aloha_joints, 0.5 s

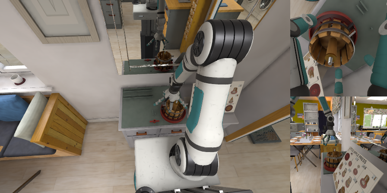R joints 6 28 128 -1 23 6, 460 -44 237, 1 -1 -100, 98 -20 1, 117, tips 0 -69 147, 110 -36 132, 38 52 147, -38 53 147, -113 -37 129. Torso joints 929. Base. Camera 13 180 1017, 55 -5 -83, -9 -100 0
[0.107, 0.490, 2.237, -0.020, 0.407, 0.111, 0.74, 0.000, -0.069, 0.147, 0.110, -0.036, 0.132, 0.038, 0.052, 0.147, -0.038, 0.053, 0.147, -0.113, -0.037, 0.129, 0.929, 0.000, 0.000, 0.000]

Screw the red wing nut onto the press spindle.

[-0.122, 0.565, 2.322, 0.001, 0.251, 0.219, 0.50, 0.000, -0.054, 0.147, 0.112, -0.037, 0.129, 0.025, 0.034, 0.147, -0.025, 0.035, 0.147, -0.113, -0.037, 0.129, 0.929, 0.000, 0.000, 0.000]
